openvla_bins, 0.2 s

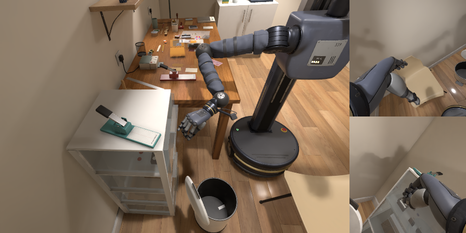R 65 91 745, -42 83 37, -69 -3 -72, 0, tips 15 36 124, 21 50 126, 4 51 125, -13 51 122, -27 88 110. L 601 -164 440, 5 70 71, 6 -71 70, 96, tips 15 12 123, 21 -106 124, 4 -106 125, -13 -107 122, -28 -104 102. Camera 1416, -5 -70 -71

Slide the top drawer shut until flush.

118 127 129 128 128 128 0 128 130 128 128 128 128 128 128 128 128 128 128 128 128 128 128 128 128 128 128 128 255 128 128 128 128 128 128 128 128 128 128 128 128 128 128 128
